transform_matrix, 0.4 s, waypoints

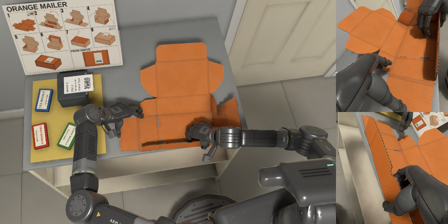R 377 29 818, -2 -1 -100, 84 55 -2, 46, tips 15 18 124, 21 80 125, 4 77 125, -13 77 122, -28 79 109. L 508 262 856, -16 -18 -97, -45 89 -9, 96, tips 15 13 122, 21 -104 125, 4 -108 125, -13 -108 121, -28 -105 102. Base. Camera 7 297 2048, 39 -15 -91, -30 -95 2
right matrix: -0.546 0.838 -0.019 0.377 0.838 0.546 -0.009 0.029 0.003 -0.021 -1.000 0.818; gripper: 0.046; thumb: 0.015 0.018 0.124; index: 0.021 0.080 0.125; middle: 0.004 0.077 0.125; ring: -0.013 0.077 0.122; little: -0.028 0.079 0.109
left matrix: -0.879 -0.450 -0.158 0.508 -0.423 0.888 -0.178 0.262 0.220 -0.090 -0.971 0.856; gripper: 0.096; thumb: 0.015 0.013 0.122; index: 0.021 -0.104 0.125; middle: 0.004 -0.108 0.125; ring: -0.013 -0.108 0.121; little: -0.028 -0.105 0.102
base: 0.000 0.000 0.000

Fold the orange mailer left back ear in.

right matrix: -0.545 0.837 -0.044 0.377 0.839 0.544 -0.026 0.027 0.003 -0.051 -0.999 0.808; gripper: 0.029; thumb: 0.015 0.027 0.123; index: 0.021 0.076 0.125; middle: 0.004 0.075 0.125; ring: -0.013 0.073 0.122; little: -0.027 0.076 0.109
left matrix: -0.725 -0.672 -0.149 0.578 -0.626 0.734 -0.265 0.263 0.287 -0.099 -0.953 0.833; thumb: 0.015 0.014 0.122; index: 0.021 -0.106 0.124; little: -0.028 -0.106 0.101
